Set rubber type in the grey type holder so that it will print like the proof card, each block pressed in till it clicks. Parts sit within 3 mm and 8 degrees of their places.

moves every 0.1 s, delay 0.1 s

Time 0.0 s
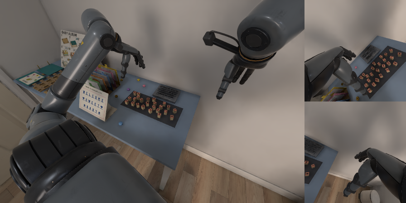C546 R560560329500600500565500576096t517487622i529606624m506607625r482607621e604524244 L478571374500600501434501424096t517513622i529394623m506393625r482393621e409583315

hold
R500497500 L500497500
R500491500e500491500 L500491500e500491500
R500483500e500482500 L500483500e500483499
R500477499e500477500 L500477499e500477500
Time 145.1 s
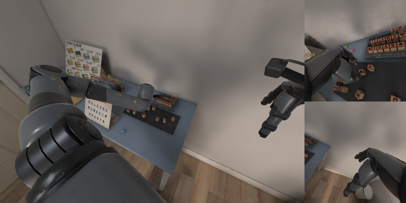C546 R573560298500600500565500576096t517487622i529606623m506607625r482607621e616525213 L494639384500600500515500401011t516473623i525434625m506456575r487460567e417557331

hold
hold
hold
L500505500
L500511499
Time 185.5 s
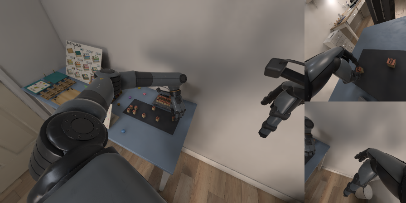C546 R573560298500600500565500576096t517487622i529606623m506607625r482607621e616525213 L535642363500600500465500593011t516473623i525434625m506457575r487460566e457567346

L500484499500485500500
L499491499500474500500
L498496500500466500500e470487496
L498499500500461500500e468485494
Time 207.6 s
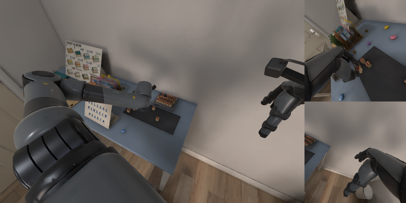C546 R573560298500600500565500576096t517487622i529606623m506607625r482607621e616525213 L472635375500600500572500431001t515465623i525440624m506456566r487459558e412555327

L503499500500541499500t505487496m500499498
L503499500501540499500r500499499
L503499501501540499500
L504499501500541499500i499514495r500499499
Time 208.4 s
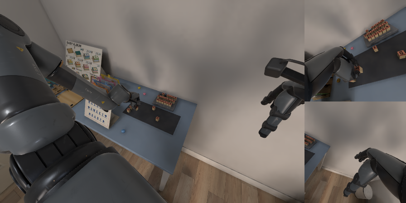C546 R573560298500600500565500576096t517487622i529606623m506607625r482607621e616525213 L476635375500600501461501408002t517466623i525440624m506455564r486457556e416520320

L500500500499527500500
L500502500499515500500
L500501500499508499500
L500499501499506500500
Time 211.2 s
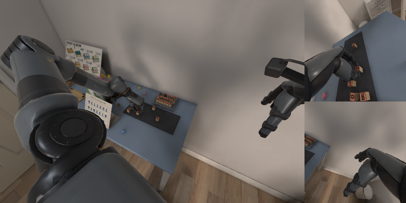C546 R573560298500600500565500576096t517487622i529606623m506607625r482607621e616525213 L479645375500600500401500516002t516466623i525440624m506455564r486457556e419537331

hold
hold
Lt503491498i499509497
Lt501497499i500503499
Lt500501500i500499500
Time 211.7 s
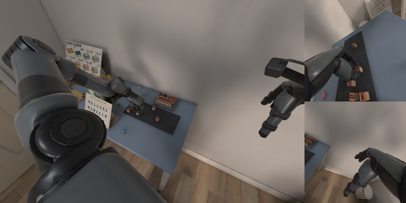C546 R573560298500600500565500576096t517487622i529606623m506607625r482607621e616525213 L479646375500600500401500516003t517467623i525440624m506455564r486457556e419537331

Lt500501500i500499500
Lt500502500i500498500
Lt500502500i500498500
Lt500503500i500497500
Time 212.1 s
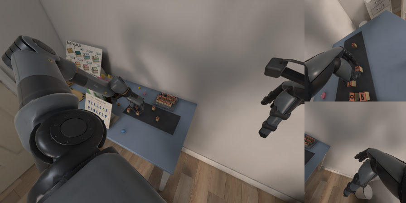C546 R573560298500600500565500576096t517487622i529606623m506607625r482607621e616525213 L479646375500600500401500516006t516469623i525437625m506455564r486457556e419537331

Lt500503500i500498500m500501503r500501503
Lm500501507r500502506
Lt500502500i500499500m500502507r500502508
Lm500500506
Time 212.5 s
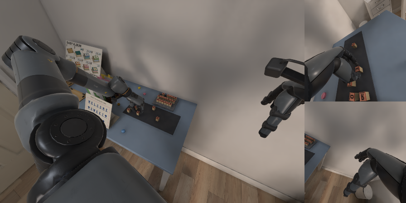C546 R573560298500600500565500576096t517487622i529606623m506607625r482607621e616525213 L479646375500600500401500516009t516472623i525435625m506457570r487460562e419537331

Lm500500504r500500504
Li500499500m500499503r500500503
Lm500500502
L500498500
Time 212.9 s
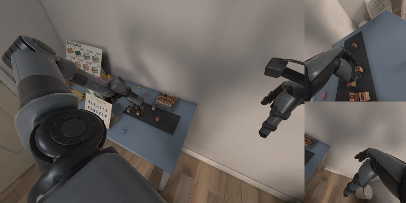C546 R573560298500600500565500576096t517487622i529606623m506607625r482607621e616525213 L479646375500600500401500516011t516473623i525434625m506456574r487460566e419537331

L500495500m500500501
L500490500
L500484500
L500480499500498500500
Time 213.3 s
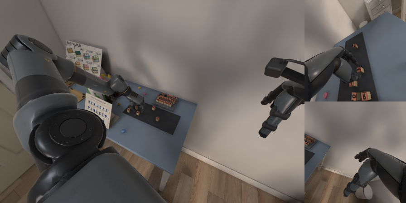C546 R573560298500600500565500576096t517487622i529606623m506607625r482607621e616525212 L479641375500600500401500516011t516473623i525434625m506456575r487460567e417536329

L500483499499489500500
L500488500499479500500
L499494499500469500500
L499498499501463500500
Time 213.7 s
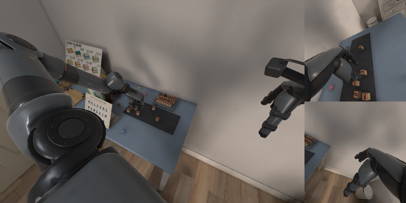C546 R573560298500600500565500576096t517487622i529606623m506607625r482607621e616525213 L479636375500600500401500487011t516473623i525434625m506456575r487460567e412532322

L498500499500461500500
L498500500500463500500
L499500500501473500500
L500500500501483500500
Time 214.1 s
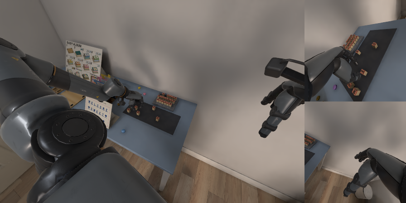C546 R573560298500600500565500576096t517487622i529606623m506607625r482607621e616525213 L478636375500600500420500439011t516473623i525434625m506456575r487460567e409530318

L500500500500488500500
L500500500500489500500
L500499500500489500500
L500499499500489501500e504494502
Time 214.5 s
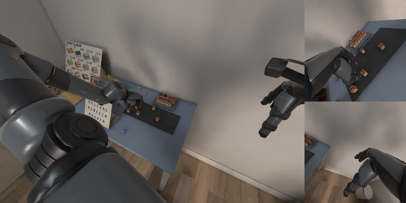C546 R573560298500600500565500576096t517487622i529606623m506607625r482607621e616525213 L478636375501600500433500426011t516473623i525434625m506456575r487460567e410527318

L501500500500485501500
L500501500500474500500
L500501500500467500500
L499503499500469501500
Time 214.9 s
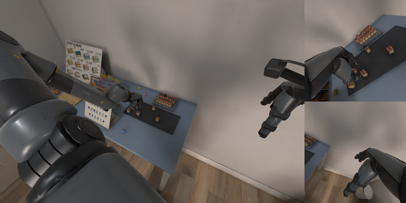C546 R573560298500600500565500576096t517487622i529606623m506607625r482607621e616526213 L478636375501600500462500407011t516473623i525434625m506456575r487460567e411527319

L499505498501476501500
L499507499501488500500
L500507500
L500504500500500500500
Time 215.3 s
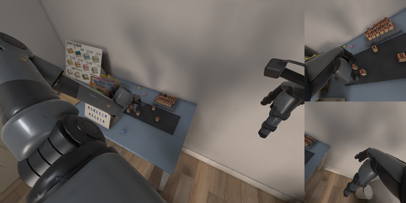C546 R573560298500600500565500576096t517487622i529606623m506607625r482607621e616526213 L477639374500600500483500401011t516473623i525434625m506456575r487460567e411531322

L500502500
hold
L500500500
hold
hold
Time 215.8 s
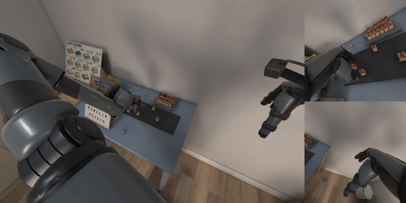C546 R573560298500600500565500576096t517487622i529606623m506607625r482607621e616526213 L477639374500600500483500401011t516473623i525434625m506456575r487460567e411532322

L500507499500497500500
L500513498500495500500
L500514499500496500500
L500512500t501498500i500502500
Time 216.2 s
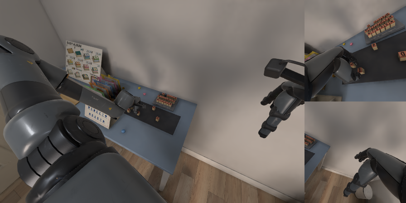C546 R573560298500600500565500576096t517487622i529606623m506607625r482607621e616526213 L477644374501600500488500401011t516473623i525434625m506456575r487460567e412535324

L500508500t501496500i500504500
L500504499
L500501500t500497500i500504500
Lt500497500i500504500
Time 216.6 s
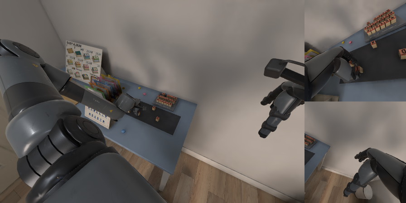C546 R573560298500600500565500576096t517487622i529606623m506607625r482607621e616526213 L477646374500600500489500401005t517469623i525438625m506456575r487460567e412537325

Lt500495499i499506498
L500498500t502483494i499517493m500500497r500500497
L500491500t503473489i498526487
L500483500t503476490i498522489m500500497r500500497
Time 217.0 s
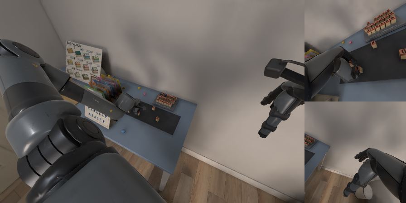C546 R573560298500600500565500576096t517487622i529606623m506607625r482607621e616526212 L477645374501600500489500401001t515466622i525441624m506456573r487460564e412536324

L500477500t505477491m500500497r500500497
L502475502t507479492i498521490m500500497r500500497
L511480511t508481493i499520491m500500497r500500497
L521487523500501500500t508482494i499518492m500500497r500500497
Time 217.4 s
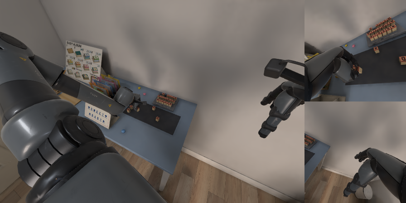C546 R573560298500600500565500576096t517487622i529606623m506607625r482607621e616526213 L479635376501600500489500401000t514465622i525441624m506456569r487460561e412531322

L532494535t507483494i499517493m500500497
L539498544500501501500t506484495i498516494m500500497r500499498
L542500546500502501500t506485495i499515494m500500497r500499498
L542500546500502500500t506486496i499515494
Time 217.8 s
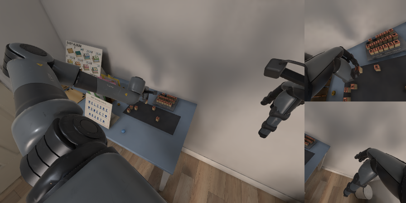C546 R573560298500600500565500576096t517487622i529606623m506607625r482607621e616525212 L495633393500600499486499401001t516466623i525441624m506456565r487459558e418545332

L542500546501502500500t505487496i499514495m500499498r500499499
L541500544t504487496i499513495
L535501538501501500500t503487496r500499499
L527503530t503488496
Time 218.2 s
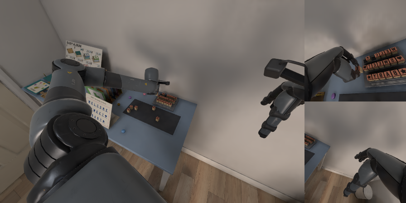C546 R573560298500600500565500576096t517487622i529606623m506607625r482607621e616525212 L512634412500600499484499401002t517466623i525441624m506455563r487458557e434558341

L517505519
L508506510
L502505504
L500502501t504486496i499514495
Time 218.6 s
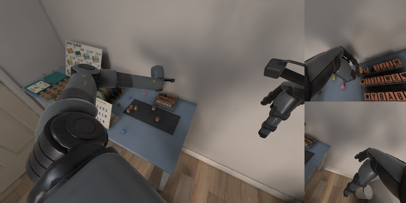C546 R573560298500600500565500576096t517487622i529606623m506607625r482607621e616526213 L517636417500600499484499401002t517467623i525441624m506455563r486458556e440562344

hold
hold
hold
L499503499502499498500t503488496i499513495
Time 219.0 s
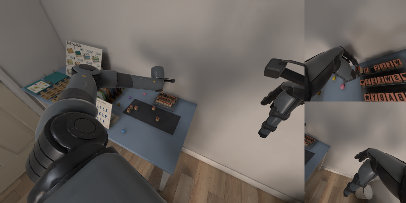C546 R573560298500600500565500576096t517487622i529606623m506607625r482607621e616526213 L517636417500600500484500401002t517466623i525441625m506455563r486458556e440563344

L498506499504499497500i499512495e495500498
L498509499503499498500t503489497
L499510499i499511496
L500512499t503487496i499512495
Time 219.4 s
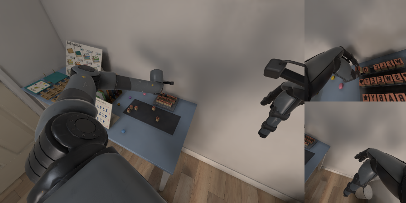C546 R573560298500600500565500576096t517487622i529606623m506607625r482607621e616526213 L516640417503600503486504401003t517467623i525441624m506455563r486458556e439564343

L500510500
L500508500
L500506500t503486496i499514495
Lt504485495i499515494
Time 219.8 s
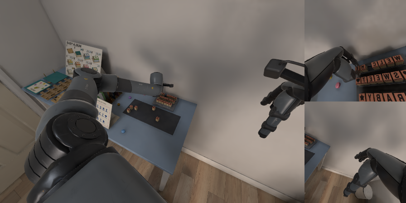C546 R573560298500600500565500576096t517487622i529606623m506607625r482607621e616526213 L516643417503600503486504401002t517467623i525441624m506455563r486458556e440566343

L500501500t504484495
hold
hold
Lt502493498i500507498
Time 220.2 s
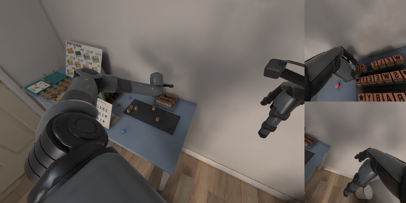C546 R573560298500600500565500576096t517487622i529606623m506607625r482607621e616526213 L516643417503600503486504401003t517467623i525440624m506455563r486458556e440566343

Lt500501500i500501500
Li500499500
Lt500502500i500499500
Lt500502500i500498500
Lt500503500i500498500
Li500498500
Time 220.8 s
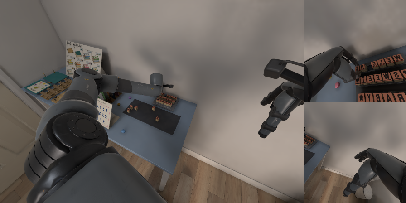C546 R573560298500600500565500576096t517487622i529606623m506607625r482607621e616526212 L516644417503600503486504401006t517469623i525438625m506455563r486458556e440566343

Lt500503500
hold
hold
hold
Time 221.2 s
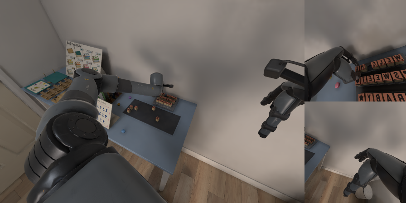C546 R573560298500600500565500576096t517487622i529606623m506607625r482607621e616526213 L516644417503600503486504401009t517471623i525437625m506455563r486458556e440566343

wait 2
L500499500
L499497500
L499493500
L500487499
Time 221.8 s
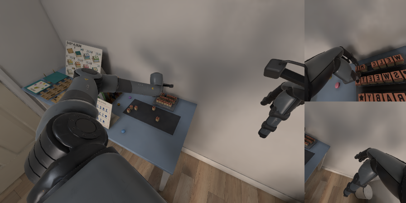C546 R573560298500600500565500576096t517487622i529606623m506607625r482607621e616526212 L516643417503600503486504401009t517472623i525437625m506455563r486458556e440565343

L500481499i500499500m500501503r500501502
L493483495m500501507r500501505
L482491487i500498500m500502507r500500506
L470498479499500501500m500500506r500501506
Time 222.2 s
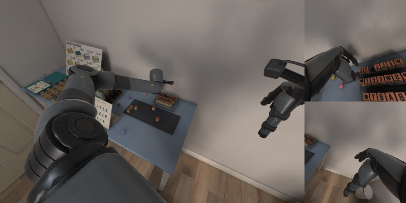C546 R573560298500600500565500576096t517487622i529606623m506607625r482607621e616526212 L514636416503600504486504401010t517472623i525436625m506456568r487459560e434561341

L460500472m500500505r500501505
L455500467498501501500r500501504
L454499466t500501500
L455499467
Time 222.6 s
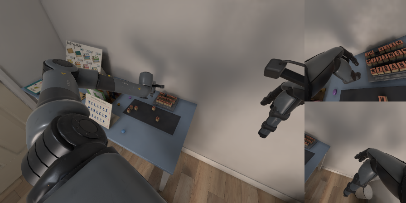C546 R573560298500600500565500576096t517487622i529606623m506607625r482607621e616526212 L497636403501600502485503401010t517472623i525434625m506457574r487460566e420549333

L454500467498500501500
L457502470
L465505475
L476507482
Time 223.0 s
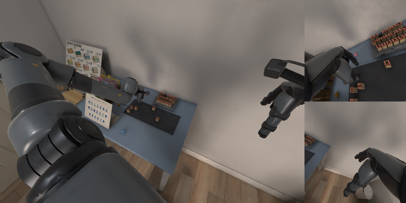C546 R573560298500600500565500576096t517487622i529606623m506607625r482607621e616526213 L478637390500600501485501401011t516473623i525434625m506457574r487459566e412534324

L486507490
L493506495
L497504499499500500500
hold
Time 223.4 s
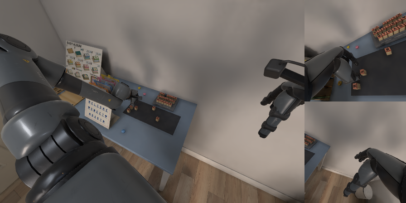C546 R573560298500600500565500576096t517487622i529606623m506607625r482607621e616526212 L472639386500600501485501401011t516473623i525434625m506457574r487459566e412533323

hold
hold
hold
L501507499500501500500
L502514499
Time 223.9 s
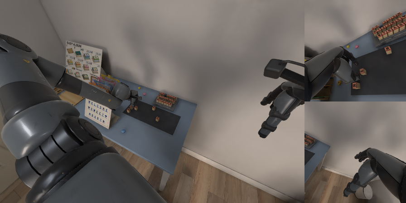C546 R573560298500600500565500576096t517487622i529606623m506607625r482607621e616526213 L473640386501600500484500401011t516473623i525434625m506457574r487459566e412534323

L501515499500501501500
L500512500t500499500i500502500
L500508500t500496500i499504500
L500504500
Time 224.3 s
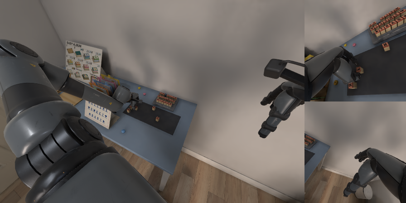C546 R573560298500600500565500576096t517487622i529606623m506607625r482607621e616526212 L473646386500600500483500401010t517473623i525435625m506457574r487459566e412538325

Lt500497501i499504500
Lt500497501
Lt500497500i500502500
L500499499t501490497i499511496m500500499r500500499
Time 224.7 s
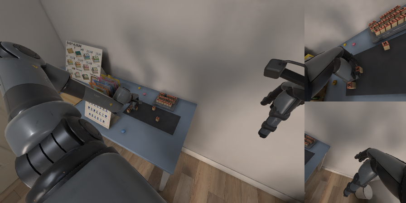C546 R573560298500600500565500576096t517487622i529606623m506607625r482607621e616526213 L473646386500600500483500401005t516469624i525439625m506457574r487459566e412538325

L501496499t502481493i498520492m500500497r500500497
L503493498t503481493i499520491
L508494496t503483494i498518493m500500497r500500497
L510497494t505486495i499516494m500500497r500500497
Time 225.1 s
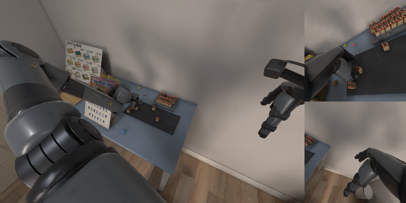C546 R573560298500600500565500576096t517487622i529606623m506607625r482607621e616526213 L474644385500600500483500401001t515466623i525442624m506457572r487459564e412537324

L509502495t505487496i499514495m500500497
L505505497t505488497i499513495m500500497r500500497
L502506499t504490497i499511496m500500497
L500504500t503491497i499510496m500500497r500499497
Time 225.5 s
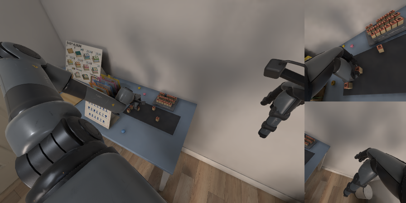C546 R573560298500600500565500576096t517487622i529606623m506607625r482607621e616526213 L477645383500600500483500401002t515467623i525442625m506456568r487459560e412540325

Lt503492498i499509497m500500497
Li499508497m500499498r500499498
Lt503490498i499509497m500499498r500499498
hold
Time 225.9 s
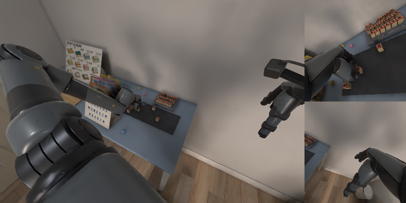C546 R573560298500600500565500576096t517487622i529606623m506607625r482607621e616526213 L477646383500600500483500401003t516468623i525442625m506456564r487458557e412540326

Lt502493498i499507497
Lt501498499i500503499r500500501
Lt500501500i500499500m500500501
Lt500501500
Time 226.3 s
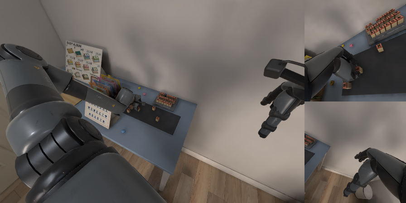C546 R573560298500600500565500576096t517487622i529606623m506607625r482607621e616526213 L477646383500600500483500401004t516469623i525441625m506455564r486458557e412540325

Lt500502500i500498500
Lt500503500i500498500
Lt500504500i500496500
Lt500502500i500496500m500501503r500501503
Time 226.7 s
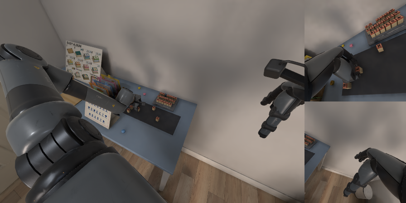C546 R573560298500600500565500576096t517487622i529606623m506607625r482607621e616526213 L477646383500600500483500401008t516471623i525438625m506455564r487458557e412540326

Lt501501500m500500506r500501505
Li500498500m500500506r500501505
Lm500500506r500501505
Lm500500505r500501504
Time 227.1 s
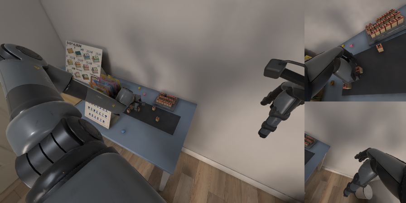C546 R573560298500600500565500576096t517487622i529606623m506607625r482607621e616526213 L477646383500600500483500401011t516473623i525435625m506456570r487459563e412540326

hold
Lr500500502
L500499499
L500495499
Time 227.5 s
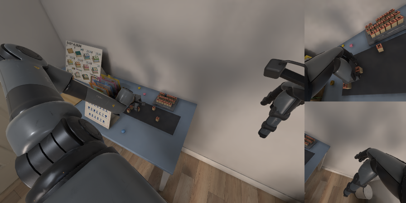C546 R573560298500600500565500576096t517487622i529606623m506607625r482607621e616526213 L477646383500600500483500401011t517473623i525434625m506456575r487460566e412540325

L500491500
L500484501
L500480501500498500500
L498482500500490500500
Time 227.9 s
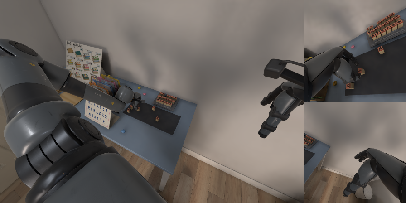C546 R573560298500600500565500576096t517487622i529606623m506607625r482607621e616526213 L477640383500600500484500401011t517473623i525434625m506456575r487460567e412535324

L495487500500481500500
L493493502500472500500
L492498502500465500500
L491500502500463500500
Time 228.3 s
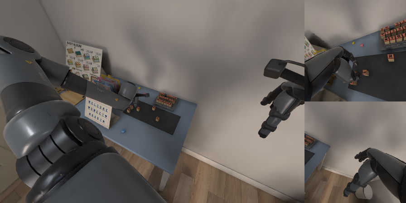C546 R573560298500600500565500576096t517487622i529606623m506607625r482607621e616526213 L474636384501600500523500403011t517473623i525434625m506456575r487460567e413537325

L492500502500462501500e511518515
L491501502500462501500e512518515
L492500502500462501500
L491501502499461501500
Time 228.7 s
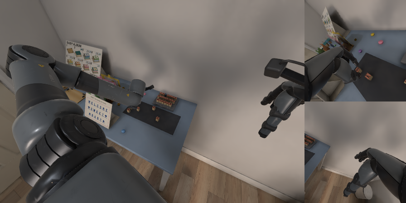C546 R573560298500600500565500576096t517487622i529606623m506607625r482607621e616525213 L470636385501600500572500431011t517473623i525434625m506456575r487460567e417544331

L492500502500463501500
L492503501500468501500
L494505502500475501500
L494507502500486501500
